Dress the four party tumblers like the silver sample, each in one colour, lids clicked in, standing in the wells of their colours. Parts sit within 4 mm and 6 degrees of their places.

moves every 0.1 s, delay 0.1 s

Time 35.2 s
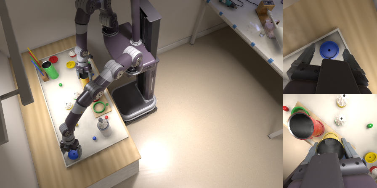C562 R399789433490595471403497523075e421674484 L389813307493591459402500518094e434729379

R500512502e497509493 L500513501
R500506502 L501508502
R501502503 L501505502
hold
L500501501
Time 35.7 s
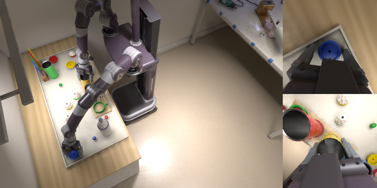C562 R399793433490595470403497523075e420678482 L389820308493591459402500519094e434736379

hold
hold
R501503502500500500510 L501498501500500501460
R501503502500500500509 L501498501500500500460
L500498501500500500460
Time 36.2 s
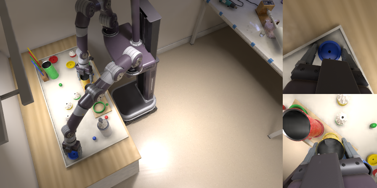C562 R400793433491595471403498523085e420678482 L389820307492591459402500519072e434737379

R500499501 L500498502500500500490
R500496501 L501497502500500500490
R501484501 L501487503499501500490
R500471502 L500476506
R498466504500502500500 L500466518500503500500
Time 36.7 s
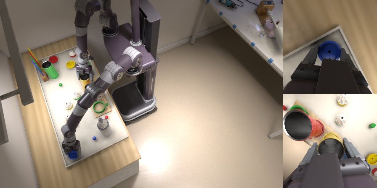C562 R399789433491595471403498523084e420677482 L389817308492590458402500519072e434734379

R494468506500504500500 L500462530501505500500
R486471512500509500500 L500462540501508500500
R478474519501514499500 L500465547501509499500
R473480522501518499500 L499469550501510499500
R471485523501519499500 L499471552501511499500
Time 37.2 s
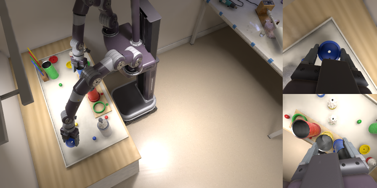C562 R393774438487595473407498538084e422666491 L388799325486590459405500531072e434707387

R471489524501519500500 L499474553501512499500
R471491524500520500500 L499476554501512499500
R472494524500520500500 L499477554501512499500
R472496524500519500500 L499478555501513500500
R472497524501519500500 L498480556501514500500
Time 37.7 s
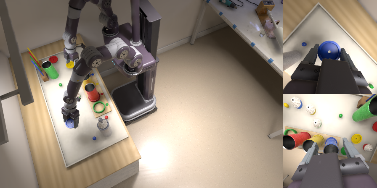C562 R377770450480596479426499567084e419663497 L387786352479591463414500551072e438687402

R472498524501519500510 L498481556501515499500
R471499524500520500500 L499482556501516499500
R471500524500520500500 L499482556501517500500
R471501524500519501500e493504501 L498483557501517500500e509478525
R471502525500519501500e487507503 L498484557501517500500
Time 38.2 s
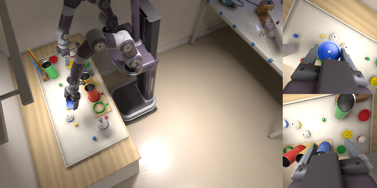C562 R362769462475596487453499588094e414664500 L386776381469591471431500573072e444674418

R470503525500519500500e485507502 L498486558501518499500
R470504525500520500500 L499487558501519500500
R470506526500520501500 L499488558501520500500
R470507526500519501500 L499489558501520500500
R469508526501519501500 L499491557501520500500
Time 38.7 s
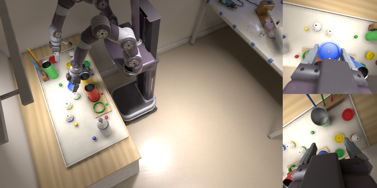C562 R347772475472596497486500599094e406668502 L385769410462591482459500591072e450664430

R468510527500519501500 L499492556501520500500
R468513527500519502500 L499494555501520500500
R468515527500519502500 L499496555500520500500
R468518528500520501500 L500500556500520500500
R467522528500520501500 L500503555501520500500
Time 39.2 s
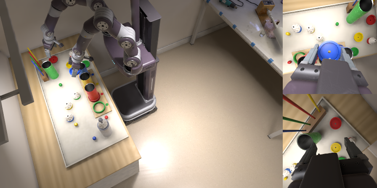C562 R330778488472596506520500598094e394675504 L384766438458591496492501600072e453660439

R467529527500518502500 L500508548501518500500
R470536525500516502500 L500512540501514500500
R477543520501513502500 L501514527501509500500
R485546514501509502500 L502515516501505500500
R493542506500505502500 L502514507
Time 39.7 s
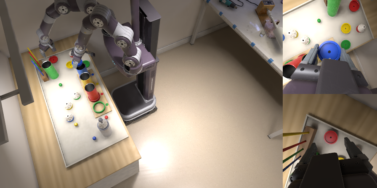C562 R314796501474595515548499588094e379691506 L384771458459591507517500599072e449662446

R499533501 L502511503500501501500
R502524499 L502506501
R502515499 L502502500
R501507499
hold
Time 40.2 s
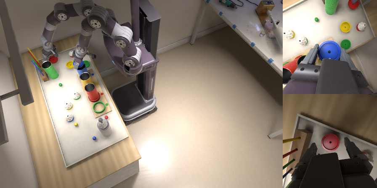C562 R313810502473595516550500587094e374704505 L384775459458591508518500598072e445665447

hold
R502499500
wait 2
R501498499
L502500499
hold
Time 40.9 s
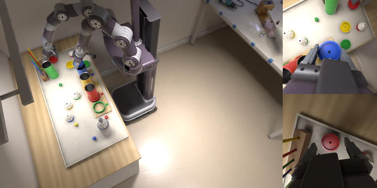C562 R313810501473595515550500587094e374704505 L384775459458591508518500598072e445665447

R502499499
hold
hold
R500505501 L504504500e501504500
R500513501e492510500 L506510500
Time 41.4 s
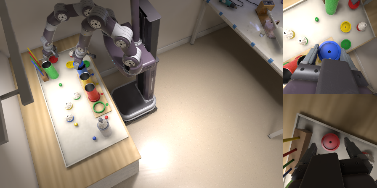C562 R313811501473595515550500587094e374704505 L384776458458591508518500598072e445665447

R500518501 L505513500
R500518500 L503512501500500500500
R501516500 L503512501
R502510500 L503510500
R502504500 L503509499
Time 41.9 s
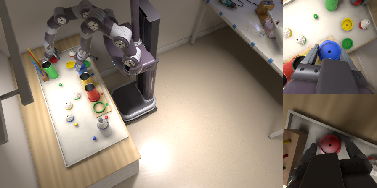C562 R313820502473595516550500587094e371710505 L385782459458591508518500598072e442668448

L504511499
R500499499
hold
L502505500
L502499500
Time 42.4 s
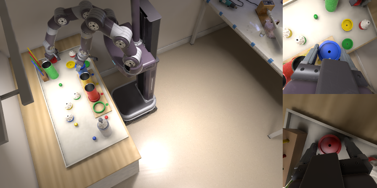C562 R313820502473595515550500587094e370712505 L385782458457590508518500598072e441669448

L501494500
L502490500
L502491500
hold
hold
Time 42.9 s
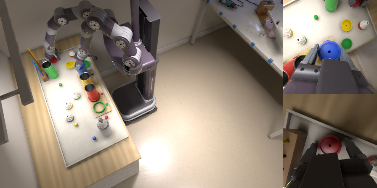C562 R313820502473595515550500587094e371712505 L385780459458590508518500598072e443667448

hold
hold
L502503500
R501499500500500500460 L502507500500500500513
R501499500500500500460 L502506500
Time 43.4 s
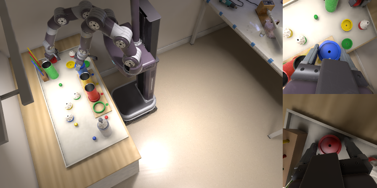C562 R313820502473595515550500587091e371712505 L385781459458590508518500598073e443668448

R501499500500500500460
R501499500500500500490
R501496499500500500490 L502498500
R501483500500500500490 L501487499
R501467499 L501475497500499500500
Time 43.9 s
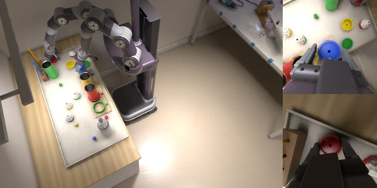C562 R313820502473595515550500587072e371711505 L385781459459591508518500598085e442668448

R505454497500499500500 L503471490500497500500
R508447494500498500500 L504473482500495499500e522488490
R514447488501496499500 L504478467500491499500e519491486
R520450482501494499500 L504481453500486498500e516492483
R525454475500491499500 L505486443499483498500e511493482
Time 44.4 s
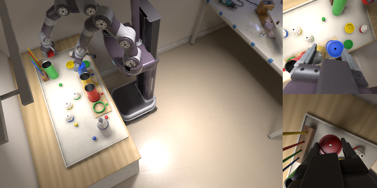C562 R316795498472595514546500589072e378694505 L386768449459591504508499600085e452662443

R531459471500490499500 L506491439499482498494e507497482
R535465468500488499500 L506496439500482498500
R537470466500487499500 L506499439500482497500
R538474464500485499500 L506502439499483497500
R539478463500485499500 L507505440499483498500
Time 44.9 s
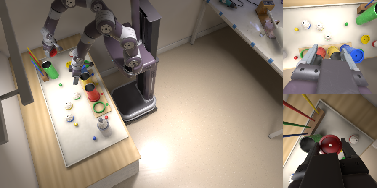C562 R333777483470595508527500596072e394676501 L389765418464593493477499597079e456660434

R541481462500484499500 L506507440500483498500
R542484461500483499500 L507509440500483498500
R543486460500482499500 L507510441500484498500
R543489460500481499500 L507512442500485498500
R543491460499481499500 L506515443500486498500
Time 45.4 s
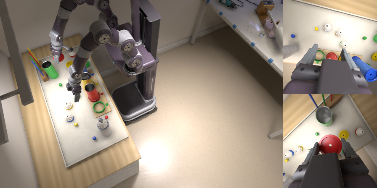C562 R354768463469595500497499600072e409668498 L392770388471594485451499587079e451664422

R543492460499481499500 L506518444500487498500
R543494460500480499500 L506521448500489499500
R544496460500480499500 L505523454499490499500
R544498460499480499500 L504522468499493499500
R544499460499480499500 L503519482499496500500
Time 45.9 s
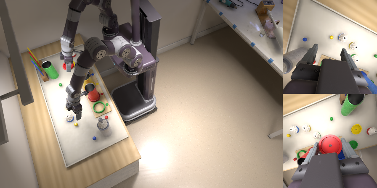C562 R376765442471595489463499593072e420665494 L394780361477595481434500575079e445675406

R544501460499481499500 L501515493
R545503461499481500500 L501511499
R544506461500481500500 L501506501
R543509462500482499500
R538513466499485499500
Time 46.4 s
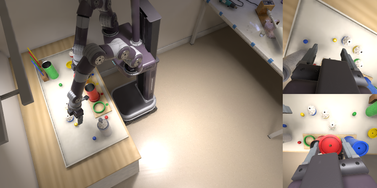C562 R398767421476595481434499576072e427667485 L395786358477595480433500574079e442680401

R531515473499488499500
R520514484499492499500 L500499502
R511512493499496500500
R505510498499498500500
R502508500
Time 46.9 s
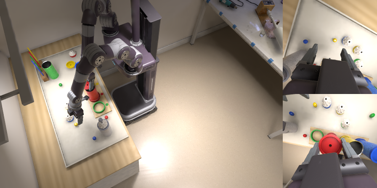C562 R410774411480595476424500565072e431673476 L395787358477595480433500574079e442680401

R501505501
R500502501
hold
R500500501
hold
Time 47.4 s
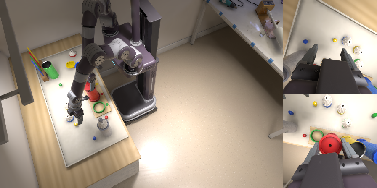C562 R410776411480595476423500564072e431674475 L395787358477595480433500574079e442680401

hold
R501499502
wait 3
R500499502 L499499502
R499499503
hold
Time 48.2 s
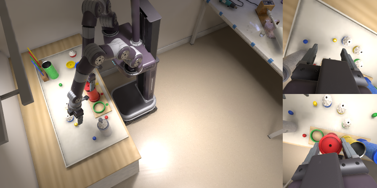C562 R410776411480595476423500564072e431674475 L395787358477595480433500574079e442680401

hold
hold
R503504503
R505509505
R504512504
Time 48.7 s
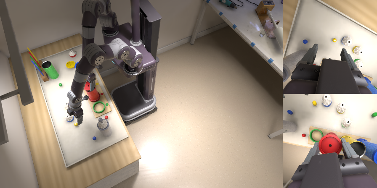C562 R410777412480595476423500564072e431674475 L394787358477595480433500574079e442680401

R502512503
R501512502
R501511502
R501509502
R501511503
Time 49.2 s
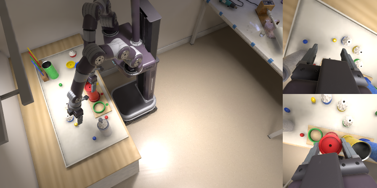C562 R411782412480595475423500564072e431677473 L394786358477595480433500574079e442680401

R501511503 L500499501
R501510503
R500505503
R500499502
R500494502
R500490502
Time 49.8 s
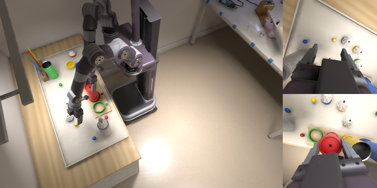C562 R411782412480595475424501564072e431677473 L394787358477595480433500574079e442680401

R500490502
hold
hold
R500499502501500500500
hold
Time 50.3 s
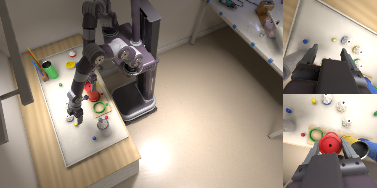C562 R411780412480595476423500564072e431676474 L394786358477595480433500574079e442680401

R501499502
R501499502
R501504502
R500508502500500500513
R500506502
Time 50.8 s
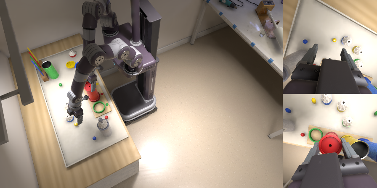C562 R411781412480595476423500564072e431676474 L394786358477595480433500574079e442680401

hold
hold
R501498501
R500489502
R499479502
R496478504500501500500
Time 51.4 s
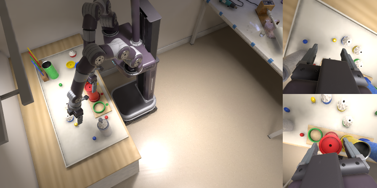C562 R411781413480595476423500564085e431676474 L394786358477595480433500574079e442680401

R492482508501501500500
R481484516501503500500
R471484525502504499494
R463488531502505499500
R459494534502506499500
